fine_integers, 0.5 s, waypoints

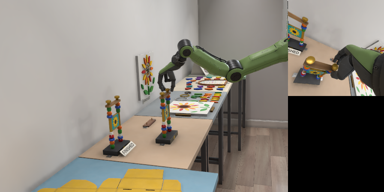R 534 -608 246, -4 -1 -100, 20 -98 0, 33, tips 14 23 124, 24 71 126, 6 70 125, -10 40 65. Base. Camera 1554 458 554, -62 -76 -22, -76 64 -6
53395,-60771,24633,31228,3146,-561,3250,1443,2294,12400,2392,7063,12581,573,7026,12508,-990,4045,6502,0,0,0

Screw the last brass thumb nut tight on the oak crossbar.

53468,-60731,24649,29589,7940,-3295,3261,1433,2319,12404,2389,7070,12579,673,7026,12508,-989,4045,6538,0,0,3
